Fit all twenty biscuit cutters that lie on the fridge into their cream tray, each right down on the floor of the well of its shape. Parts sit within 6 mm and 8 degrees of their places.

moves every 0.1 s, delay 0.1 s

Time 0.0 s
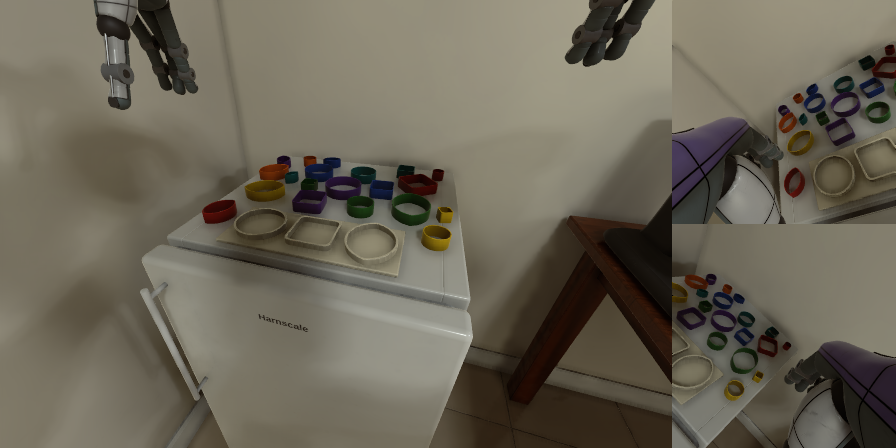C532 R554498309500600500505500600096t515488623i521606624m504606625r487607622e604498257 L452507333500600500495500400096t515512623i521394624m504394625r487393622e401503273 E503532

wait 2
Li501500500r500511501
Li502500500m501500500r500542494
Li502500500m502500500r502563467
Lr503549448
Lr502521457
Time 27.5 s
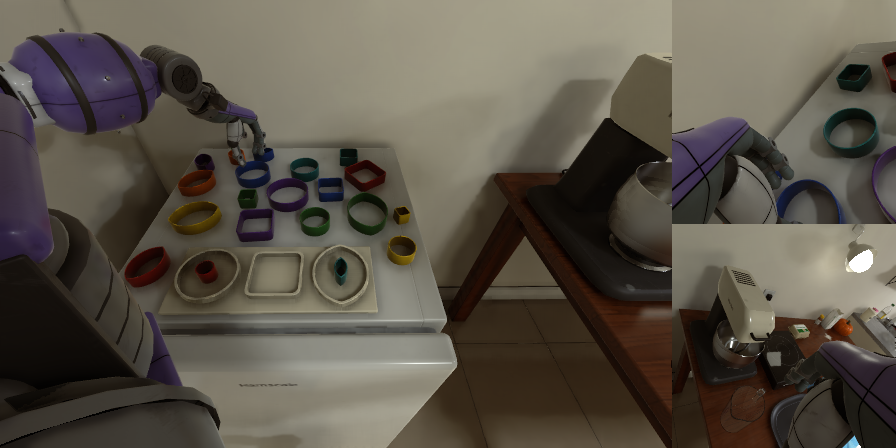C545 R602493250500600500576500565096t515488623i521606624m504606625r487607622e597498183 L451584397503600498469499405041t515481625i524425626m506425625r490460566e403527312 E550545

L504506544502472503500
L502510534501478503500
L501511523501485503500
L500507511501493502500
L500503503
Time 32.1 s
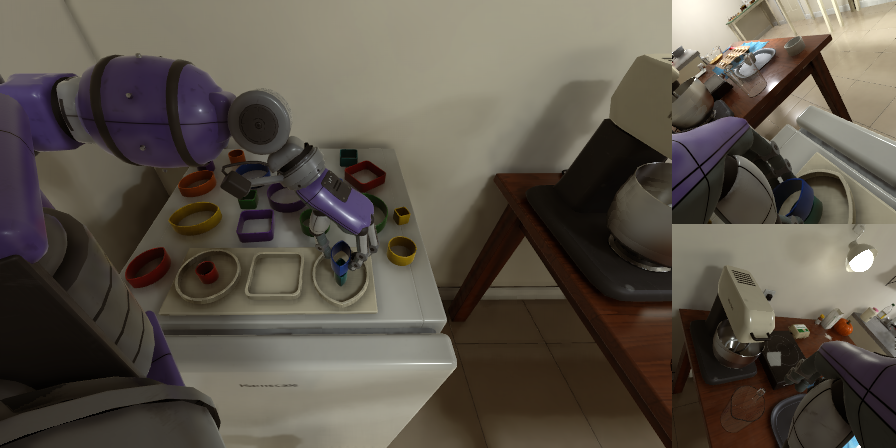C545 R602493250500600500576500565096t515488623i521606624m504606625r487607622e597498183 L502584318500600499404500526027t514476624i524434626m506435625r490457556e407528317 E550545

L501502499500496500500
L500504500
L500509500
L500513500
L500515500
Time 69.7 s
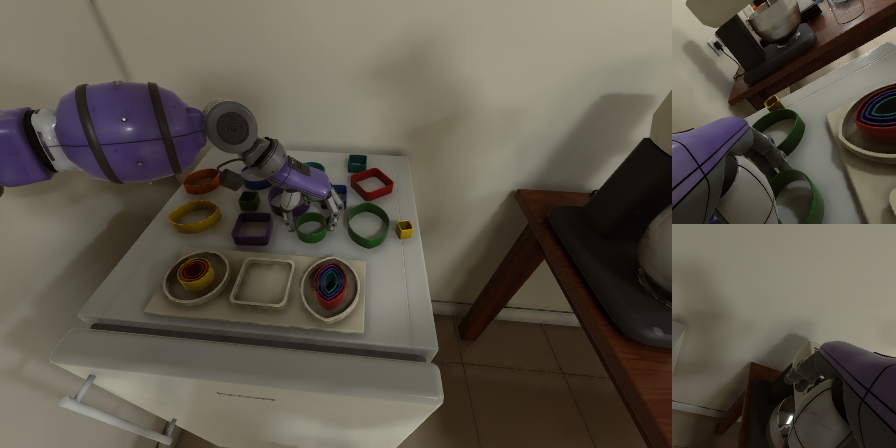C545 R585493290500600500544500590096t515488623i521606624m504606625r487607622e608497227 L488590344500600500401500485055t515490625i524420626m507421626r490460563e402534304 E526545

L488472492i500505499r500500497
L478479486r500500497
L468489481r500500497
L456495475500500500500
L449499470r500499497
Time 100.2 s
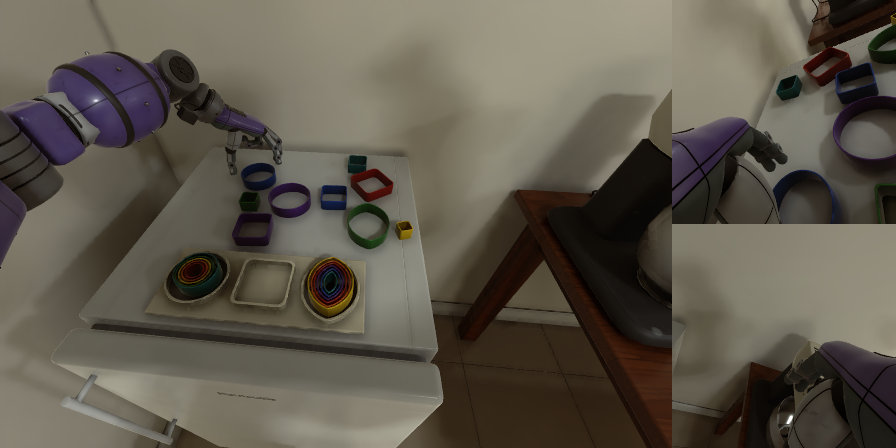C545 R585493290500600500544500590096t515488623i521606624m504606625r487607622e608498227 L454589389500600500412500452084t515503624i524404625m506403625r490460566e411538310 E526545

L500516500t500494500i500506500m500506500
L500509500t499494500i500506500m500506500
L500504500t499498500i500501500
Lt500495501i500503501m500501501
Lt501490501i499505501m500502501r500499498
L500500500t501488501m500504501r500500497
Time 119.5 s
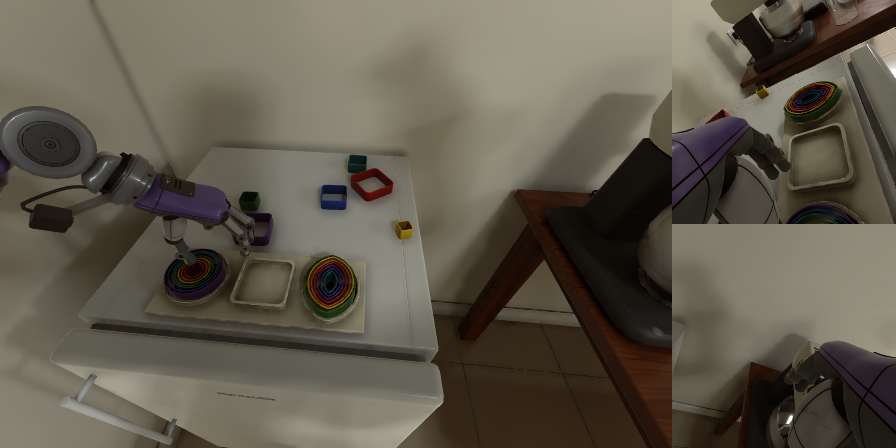C545 R585493290500600500544500590096t515488623i521606624m504606625r487607622e608497227 L458583321500600500405499470057t515489625i524417626m507417626r490460566e379524269 E526545

L542500513500501500500t500490500i500510500m500511500
L542501513t500493500i500506500m500505500
L542501512501501500500t500497500i500506500m500504500
L542500512501502499500t500500499i500503499
L543500513t501495499i500505499m500504499r500500499
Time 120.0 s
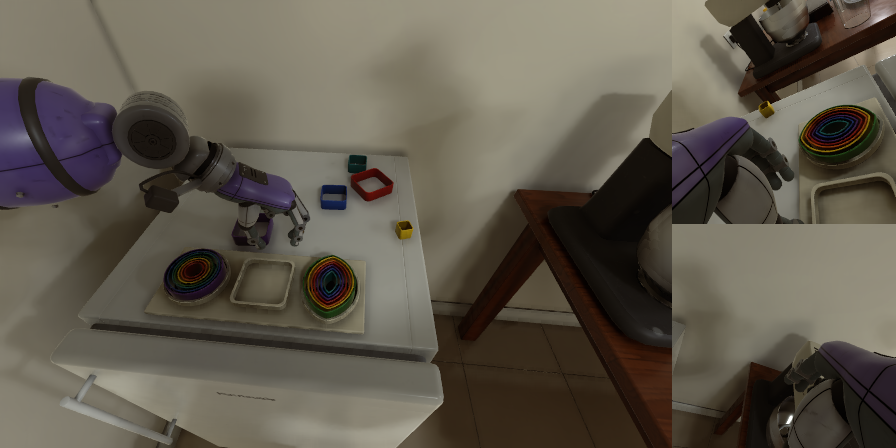C545 R585493290500600500544500590096t515488623i521606624m504606625r487607622e608497227 L480584328500600500404500472036t515479625i524428626m507428626r490460566e390532291 E526545

L543500514500501500500t500499500i500501500m500501500r499500500e533513537
L543500513501501500500r500500501e535510534
L543500513501501500500i500499500m500499500r500500501e536508531
L543501513500501500500
L542500513500501500500
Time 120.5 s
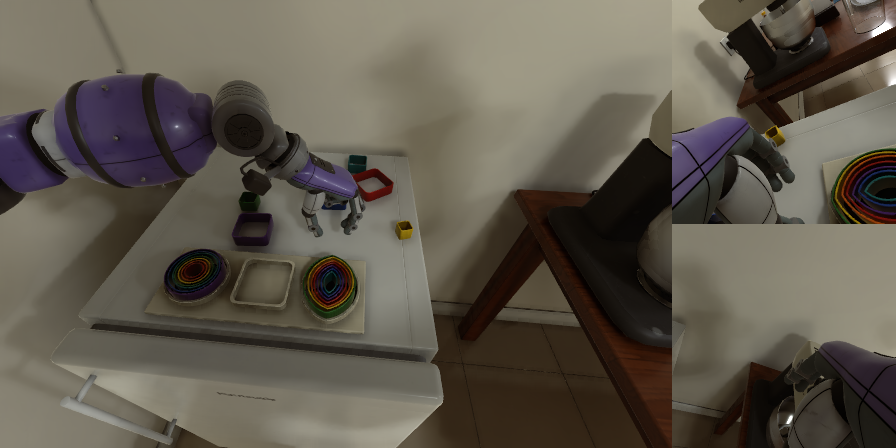C545 R585493290500600500544500590096t515488623i521606624m504606625r487607622e608498227 L503584335499600499404499474034t515478624i524429625m507429625r490460567e409538309 E526545

L542500512501502499500
L543500513
L541500513501501500500
L538503511500501500500
L533506510
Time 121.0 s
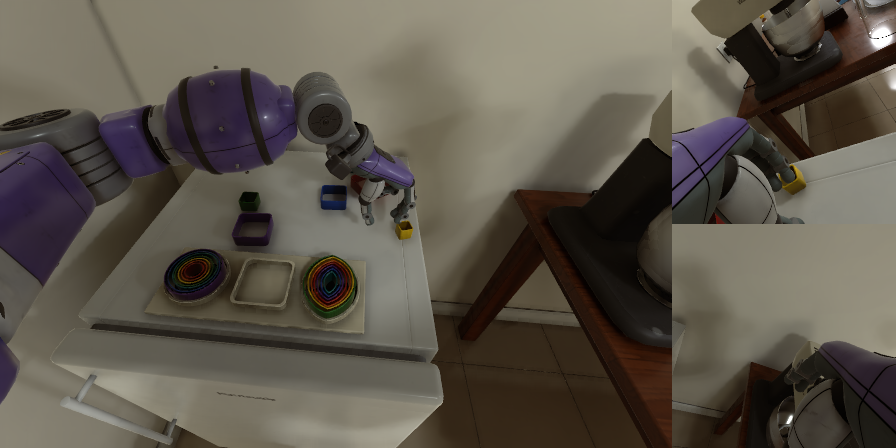C545 R585493290500600500544500590096t515488623i521606624m504606625r487607622e608498227 L525584342499600499403499476034t515478625i524429625m507429625r490460567e430541318 E526545

L525510508e523502506
L516511505
L508507502
hold
hold
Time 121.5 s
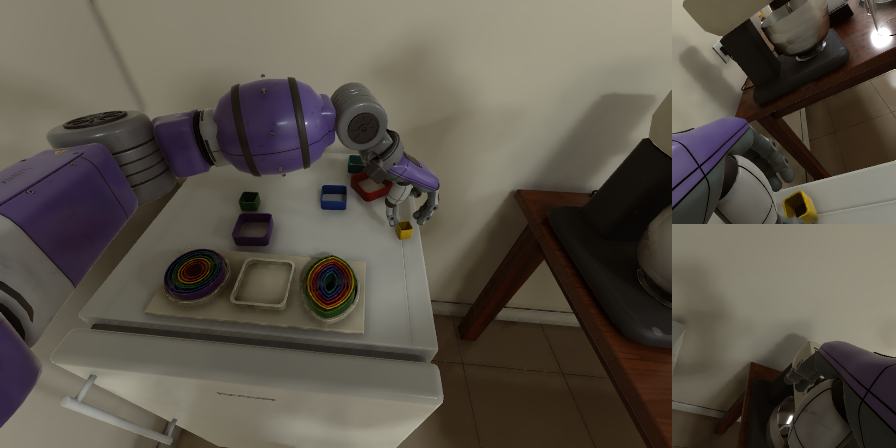C545 R585493290500600500544500590096t515488623i521606624m504606625r487607622e608498227 L533588344500600499403500476034t515478625i524429625m507429625r490460567e438543320 E526545

hold
L500511501500501500500t500497500i500502500m500502500
L500520501500502500500t500494500i500505500m500505500
L500519500
L500509500t500495500i500505500m500505500
L500504500t500495500i500505500m500505500
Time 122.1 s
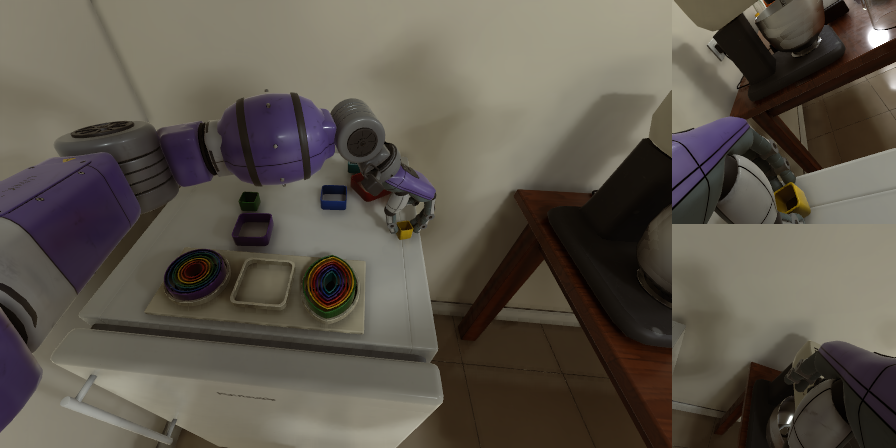C545 R585493290500600500544500590096t515488623i521606624m504606625r487607622e608498227 L533594344500600500402500478025t515473625i524433625m507433625r490460567e438546320 E526545

Lt500499500i500501500m499500500
Lt500494498i500501499m500501499r500500498
L500499500t501490497i499503499m500503498r500500497
L500490500r500500497
L499480500i499505499m500504499r500500497
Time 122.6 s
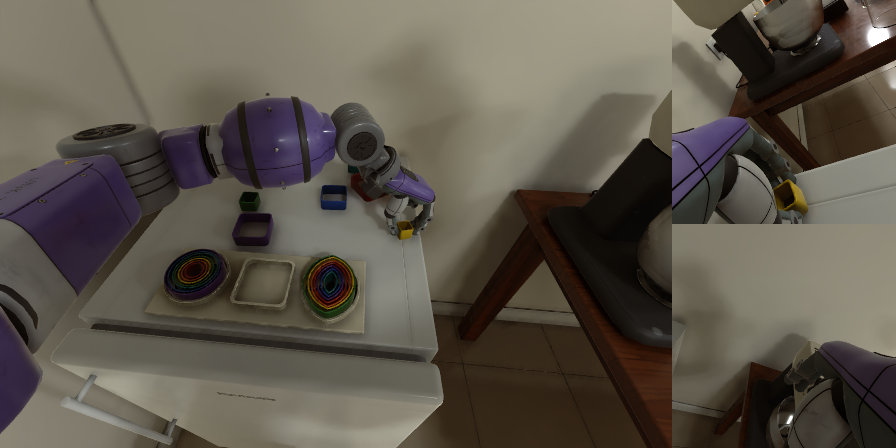C545 R585493290500600500544500590096t515488623i521606624m504606625r487607622e608498227 L533593344500600500402500478022t515471624i523434625m507434625r490460564e438545320 E526545

L494473497501501500500r500500497
L487473494500503500500r500500497
L475479489500504500500r500500497
L465488483500505500500
L453495477500507500500r500499497e455493484
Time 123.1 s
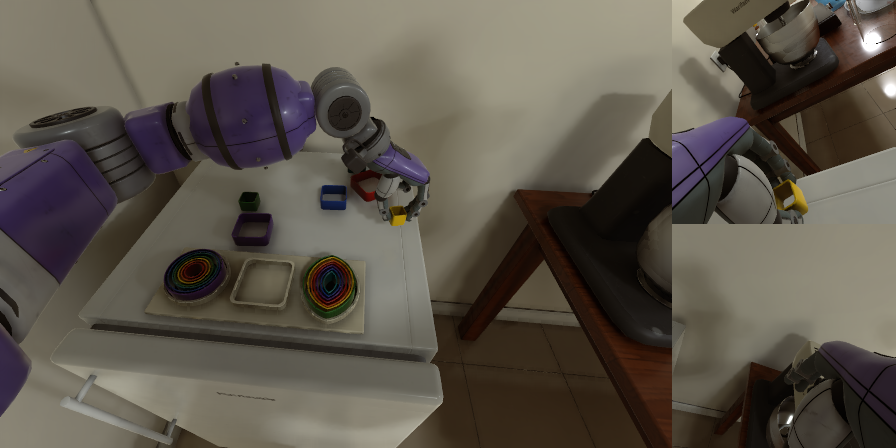C545 R585493290500600500544500590096t515488623i521606624m504606625r487607622e608498227 L523582340500600501401500483022t515471624i523434625m507434625r490460559e427541318 E526545

L445499474499508500500e448492477
L441500472499509500500e445492470
L442500471499509500500r500499499e447490465
L442500472499509501500
L442501472499509501500
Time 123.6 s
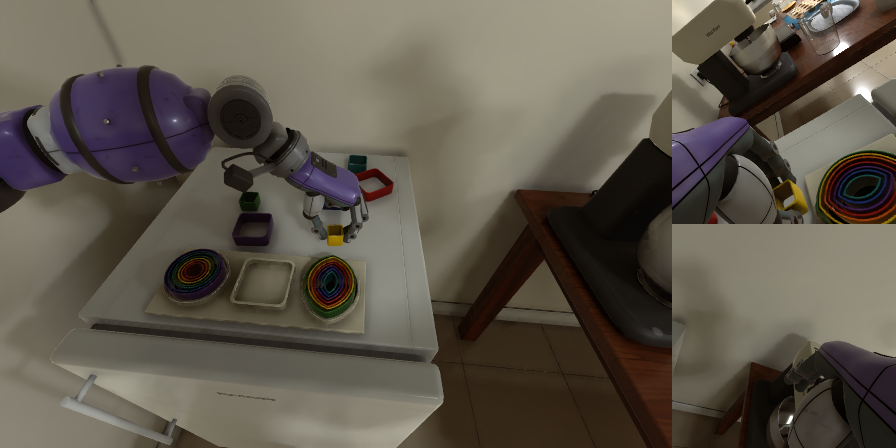C545 R585493290500600500544500590096t515488623i521606624m504606625r487607622e608498227 L493581325500600501400500498022t515471624i523434625m507434625r490458557e399535301 E526545

L447502474499508500500
L454503478499507500500
L465504483499505501500
L477505489499503501500
L488504494
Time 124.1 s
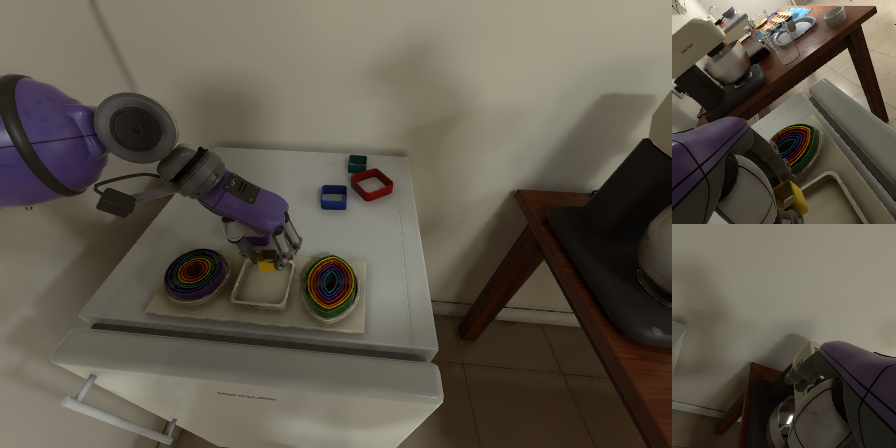C545 R585493290500600500544500590096t515488623i521606624m504606625r487607622e608498227 L472583315500600501400500509022t515471624i523434625m507434625r490458556e385528283 E526545

L496502499499501500500
hold
L500500500
L500500500
L499503501498503500500
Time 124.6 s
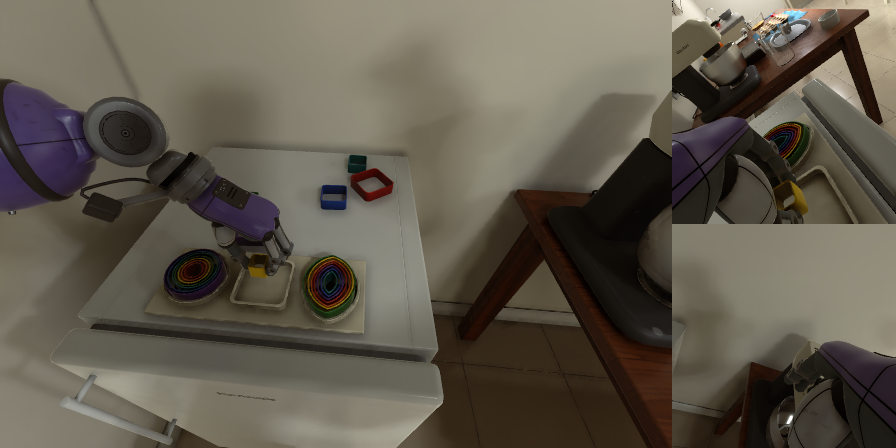C545 R585493290500600500544500590096t515488623i521606624m504606625r487607622e608498227 L471583314500600500400500510022t515471624i523434625m507434625r490458556e384528282 E526545

L499508501495505500500
L500512501
L500514500
L500515499
L500515500
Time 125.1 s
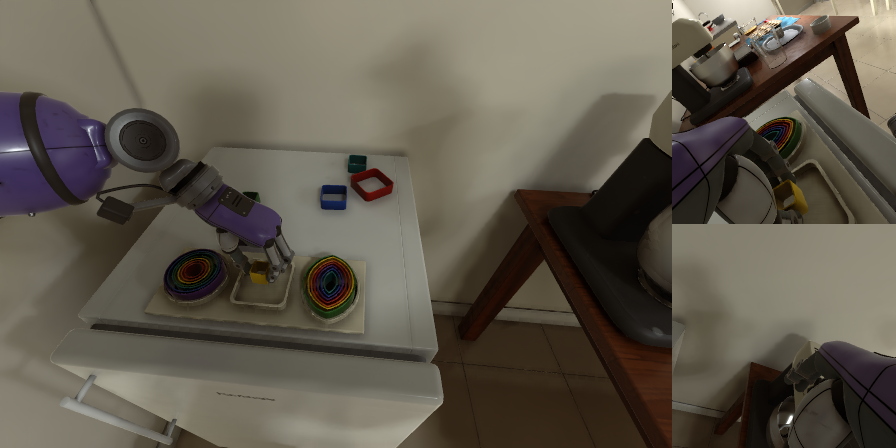C545 R585493290500600500544500590096t515488623i521606624m504606625r487607622e608498227 L470589314500600495401501514022t515471624i523434625m507434625r490458556e386530284 E526545

L500511500
L500507500
hold
hold
hold
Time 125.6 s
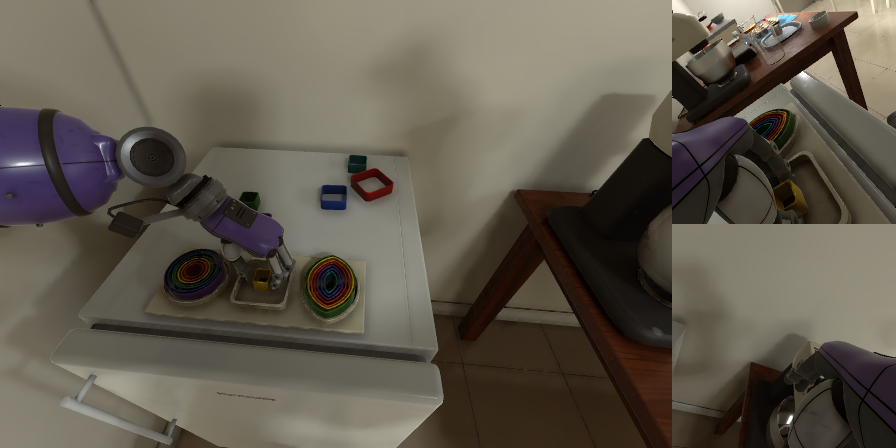C545 R585493290500600500544500590096t515488623i521606624m504606625r487607622e608498227 L470593314500600495401501514022t515471624i523434625m507434625r490458556e386530285 E526545

Lt500496499i500502499m500502499
Lt501500500i500501500m500501500
L500499500t500501500i500499500m500499500
Lt500501500i500498500m500498500
L500497500t500502500i500497500m500497500
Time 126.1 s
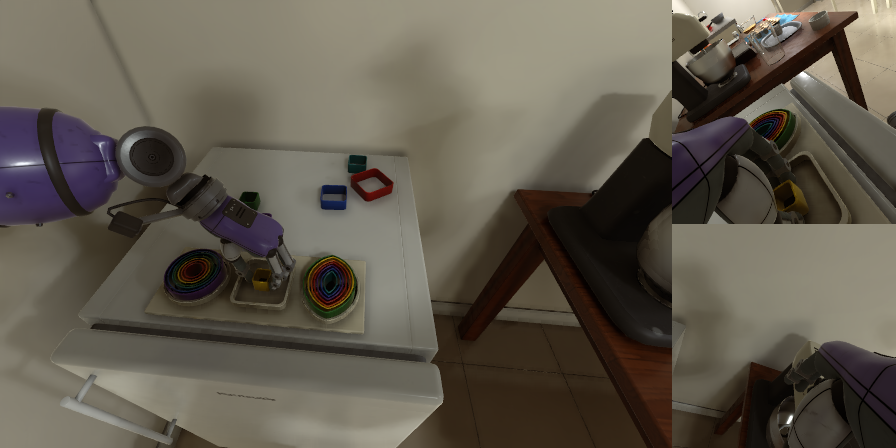C545 R585493290500600500544500590096t515488623i521606624m504606625r487607622e608498227 L470592314500600495401501514025t515473624i524433625m507433625r490458556e386530285 E526545

L500494500t500503500i500497500m500497500
L500487500t500508500i500492500m500492500r500501503
L500482501t500508500r500501505
L498483507r500502506
L495488514r500501506
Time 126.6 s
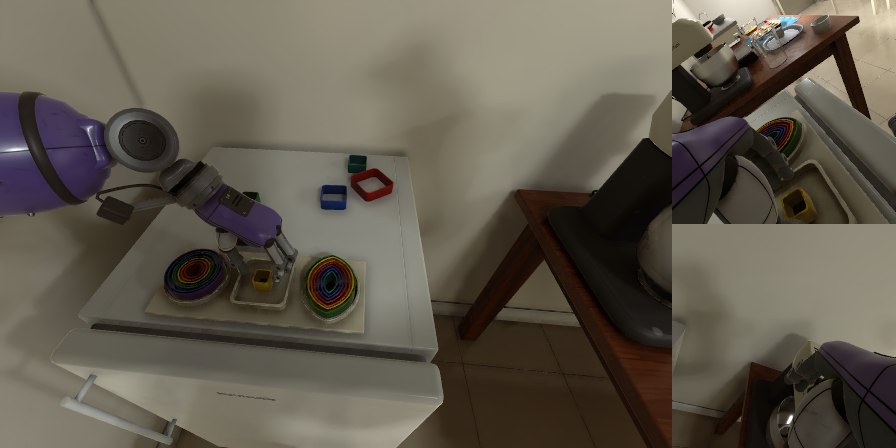C545 R585493290500600500544500590096t515488623i521606624m504606625r487607622e608498227 L470586315500600496401501514042t515482624i524424625m507424625r490459561e386529284 E526545

L491493525
L488496536501499500500
L485498549502498500500r500500501
L482499557502497500500r500500501
L480500561502497501500
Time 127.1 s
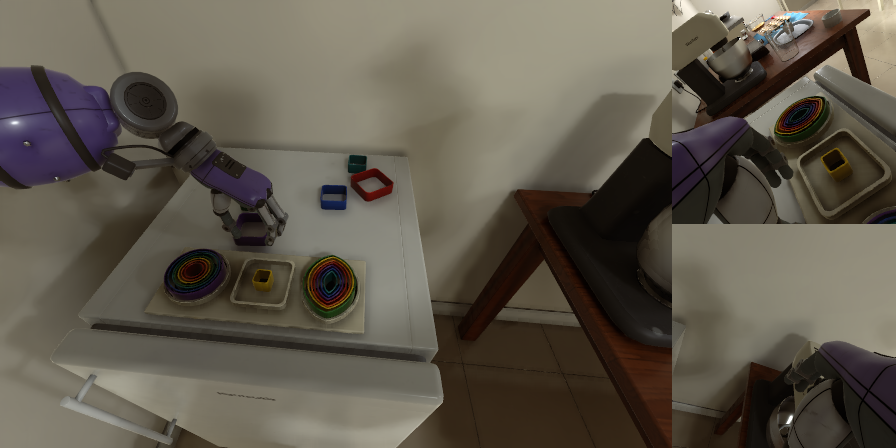C545 R585493290500600500544500590096t515488623i521606624m504606625r487607622e608498227 L463584337501600497401501512043t515482624i524424625m507424625r490460566e390532290 E526545

L480501559502498501500e520507525
L482503554502498501500
L484505548502498501500
L488510535502498501500
L492512524
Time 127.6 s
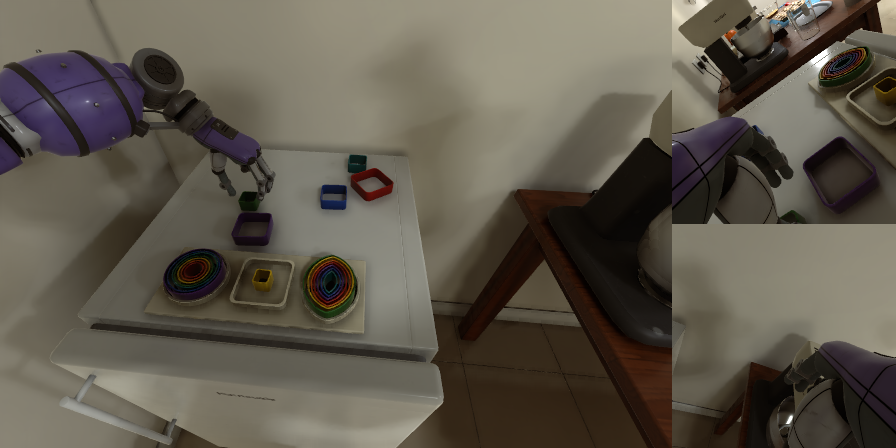C545 R585493290500600500544500590096t515488623i521606624m504606625r487607622e608497227 L454585362500600499400500508044t515482624i524424625m507424625r490460566e400536302 E526545

L496508512
L499503504
hold
hold
L500511501t500495500i500505500m500505500
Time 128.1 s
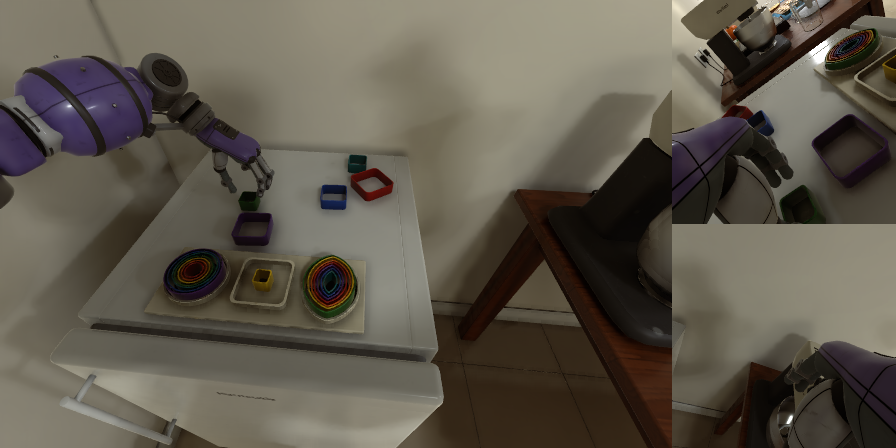C545 R585493290500600500544500590096t515488623i521606624m504606625r487607622e608497227 L453588366500600500400500508044t515482624i524424625m507424625r490460566e402537304 E526545

L500521501
L500518501t500495500i500505500m500505500
L500510500t500496500i500505500m500505500
L500504500t500501500i500505500m500505500
Lt500497499i500501499m499501499
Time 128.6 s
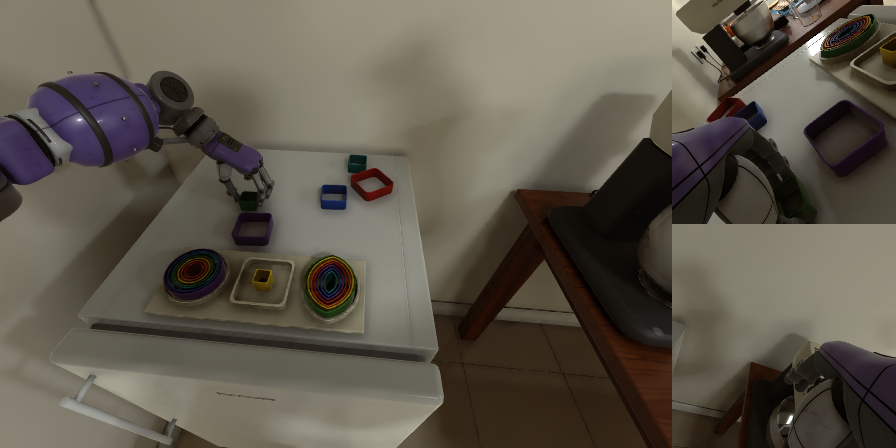C545 R585493290500600500544500590096t515488623i521606624m504606625r487607622e608497227 L453594366500600500400500508033t515479625i524431626m507431626r490460566e403539304 E526545

Lt501491498i500502499m499502499r500500497
L499499500t501489498
L500490500i499503499m500503499r500500497
L501480499t500492499r500500497
L502473494
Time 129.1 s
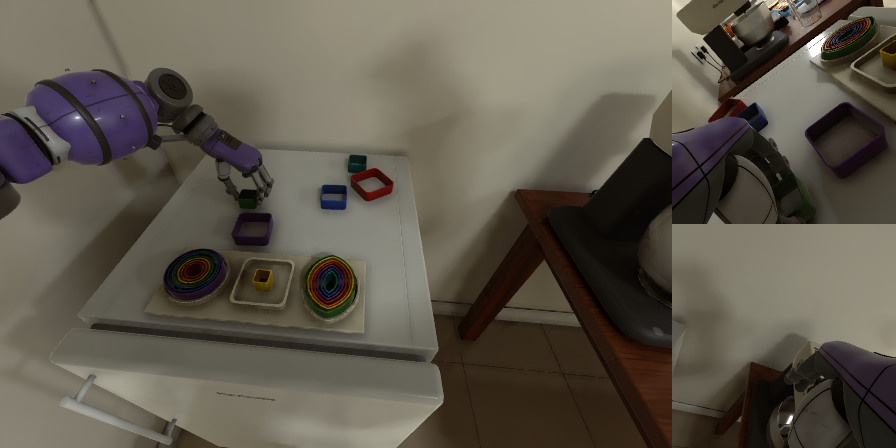C545 R585493290500600500544500590096t515488623i521606624m504606625r487607622e608497227 L453590366500600500400500508032t515477624i523430625m506430625r490460562e403538304 E526545

L504471486i500504500r500500497
L508480474500501500500
L513488463r500499497
L517495452
L518499444499502499500
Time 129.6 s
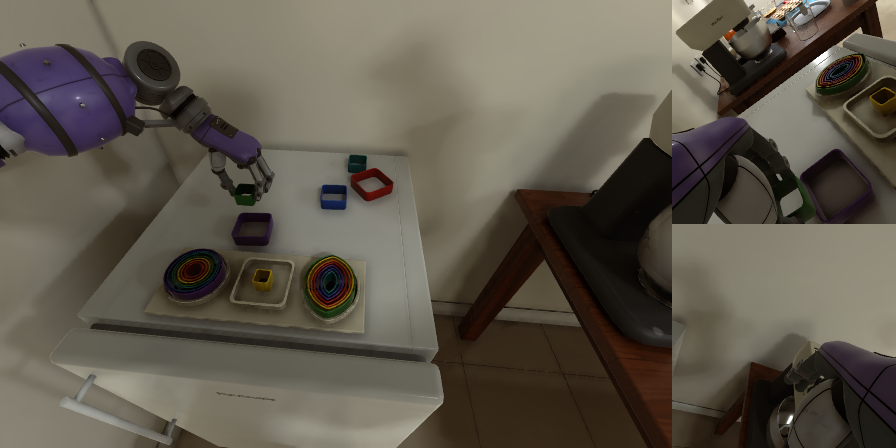C545 R585493290500600500544500590096t515488623i521606624m504606625r487607622e608497227 L459581350499600501400499509032t515477624i524430626m506430625r490459558e394534295 E526545

L520501439r500499498
L520501438499502499500
L519501444
L516503453499502500500
L512504464
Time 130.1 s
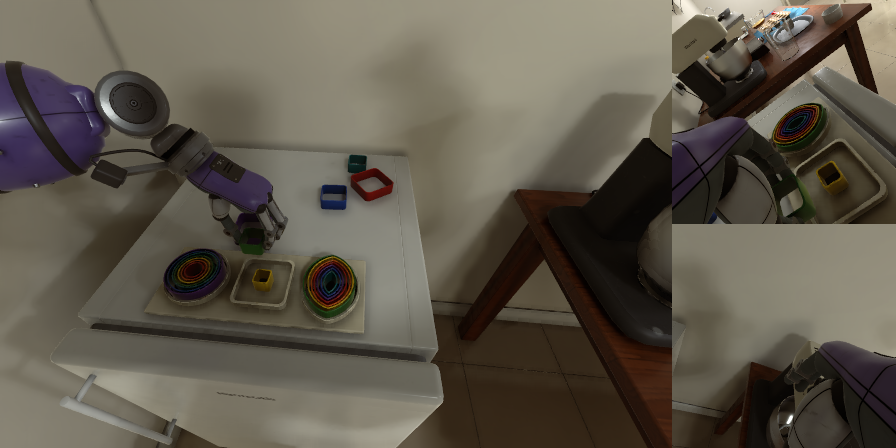C545 R585493290500600500544500590096t515488623i521606624m504606625r487607622e608497227 L468582321499600501401499512032t515477624i524430626m506430625r490458556e386529284 E526545

L508505475
L504503488
hold
L500500500500500499500
hold
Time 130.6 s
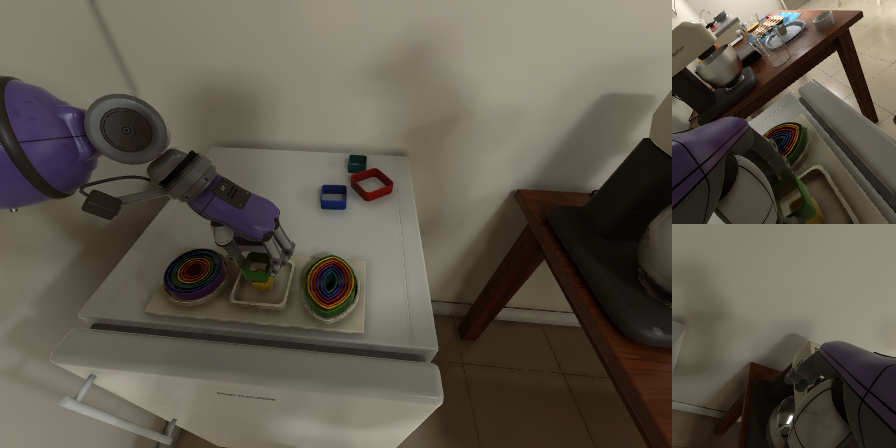C545 R585493290500600500544500590096t515488623i521606624m504606625r487607622e608497227 L471583314500600500401500512032t515477624i524430626m506430625r490458556e384528282 E526545

hold
L501503501500501500500
L501507501499502500500
L501511500
L500514500
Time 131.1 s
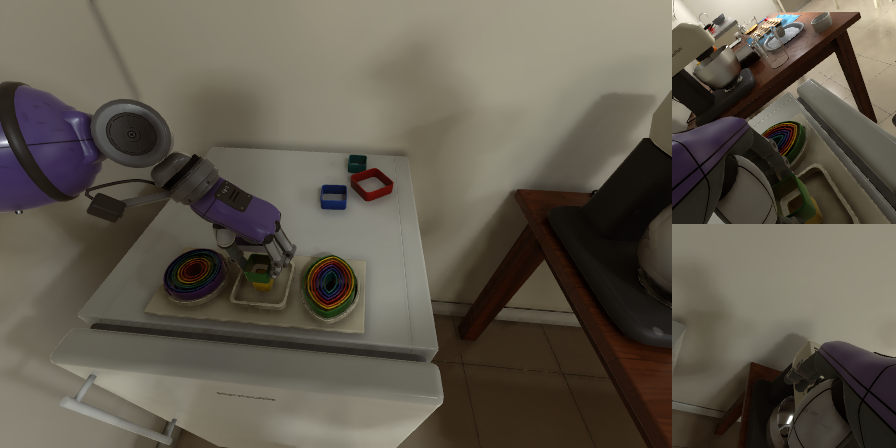C545 R585493290500600500544500590096t515488623i521606624m504606625r487607622e608497227 L471586314500600499401500514032t515477624i524430626m506430625r490458556e385529283 E526545

L500515500
L500515500
L500512500
L500507500
hold
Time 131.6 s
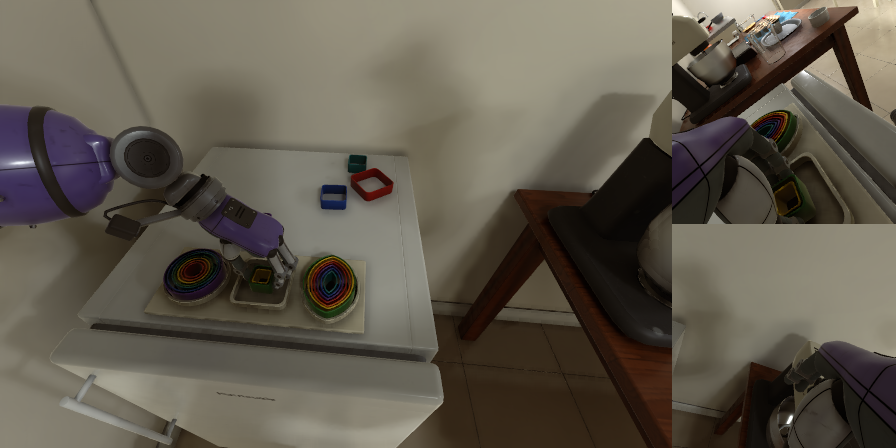C545 R585493290500600500544500590096t515488623i521606624m504606625r487607622e608497227 L471592314500600499401500514032t515477624i524430626m506430625r490458556e385530284 E526545

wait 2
Lt500496499i500502499m500502499r500499500
Lt501500500i500501500m500501500r500499500
Lt500501500i500499500m500499500r500501500
L500499500t500501500i500498500m500498500r500501500
L500497500t500502500i500497500m500497500
L500493500t500503500i500497500m500497500
L500487500t500508500i500492500m500492500r500501504
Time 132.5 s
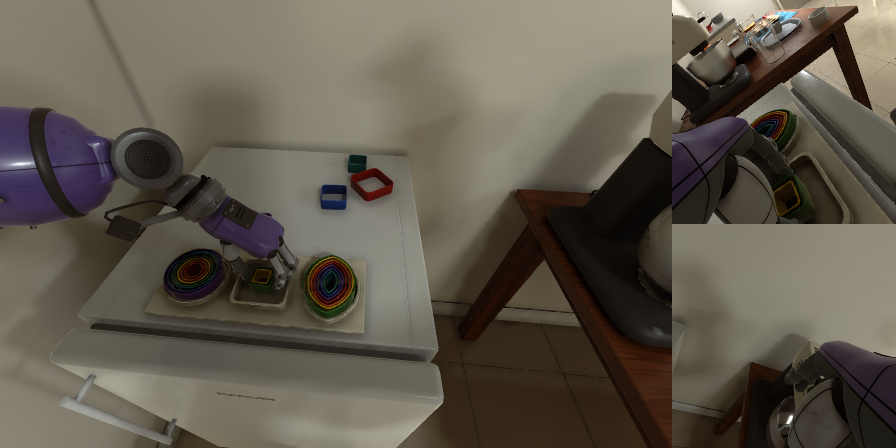C545 R585493290500600500544500590096t515488623i521606624m504606625r487607622e608497227 L471591314500600499401500514038t515480624i524427625m506427625r490458556e385530284 E526545

L501483501i500492500m500492500r500501505
L503483506500497500500t500505500r500501505
L507488513500493500500r500501506
L512493525500487500500t500501500
L517497536500482500500r500500503
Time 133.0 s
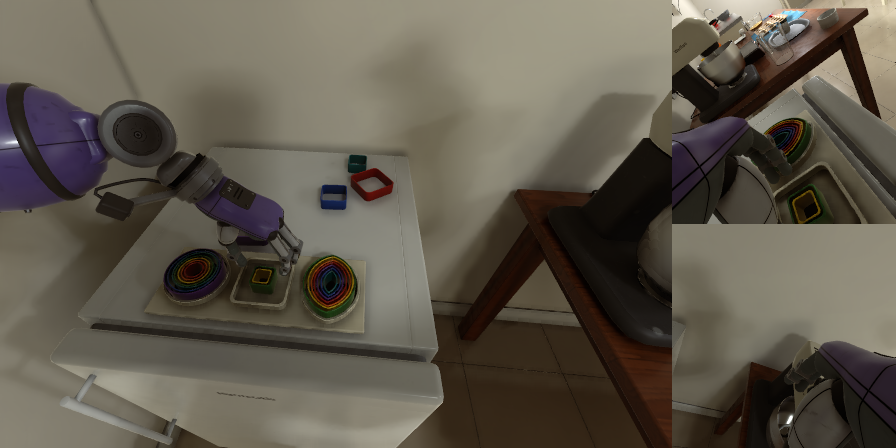C545 R585493290500600500544500590096t515488623i521606624m504606625r487607622e608497227 L473584318500600499400500507053t515487624i524419625m506419625r490460564e387530286 E526545

L523498547501476500500e519510527
L527499555501471500500r500500501e526509532
L529499559501469500500e529509533
L529501560501469500500e533510533
L530500560501468500500
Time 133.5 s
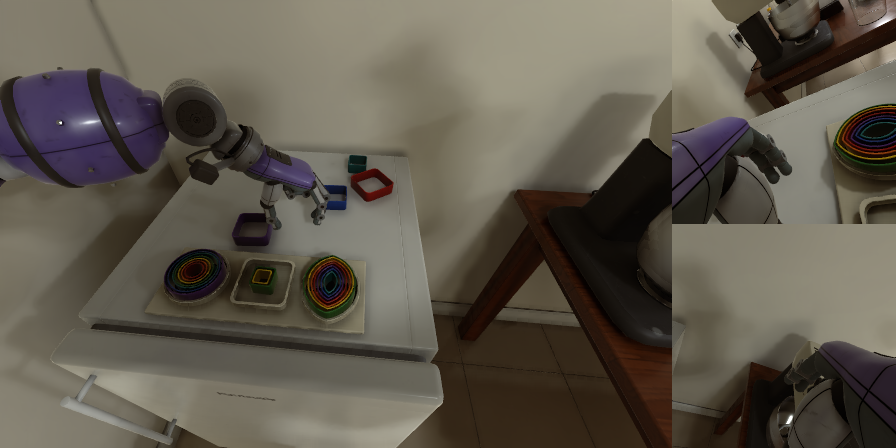C545 R585493290500600500544500590096t515488623i521606624m504606625r487607622e608497227 L486583345500600499408499461054t515487624i524419625m506419625r490460566e401536302 E526545

L529500559501468500500
L530500560502469500500
L530500560502469500500
L529500559502469500500e556499525
L528500558501469501500
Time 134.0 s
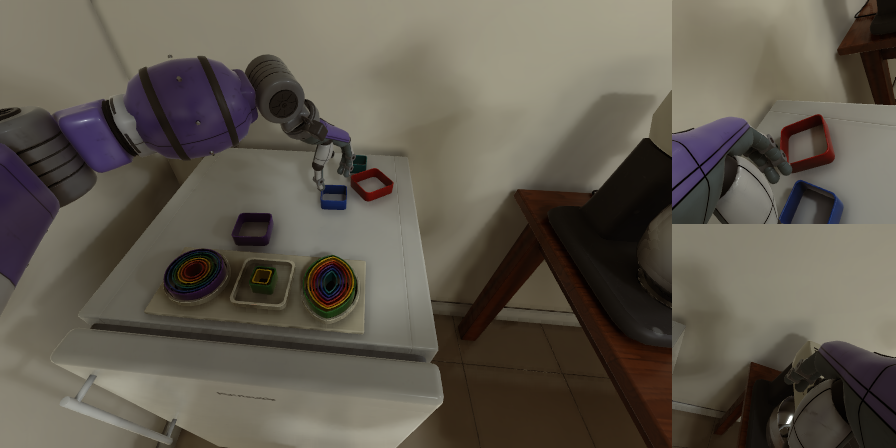C545 R585493290500600500544500590096t515488623i521606624m504606625r487607622e608497227 L501584376501600499443499418054t515487624i524419625m506419625r490460566e426539318 E526545

L526502554502471501500
L523506546502476501500
L517509536502482500500
L511510524502487500500
L505508512
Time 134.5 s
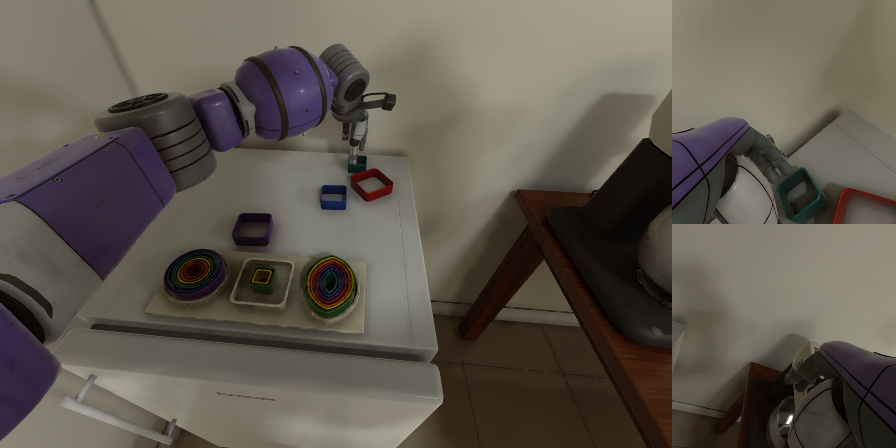C545 R585493290500600500544500590096t515488623i521606624m504606625r487607622e608498227 L513586400500600499483499401054t515487624i524419625m506419625r490460566e456539322 E526545

L502503504501498501500
L499501501
hold
L500502500t500497500i500503500m500503500
L500510500t500495500i500505500m500505500
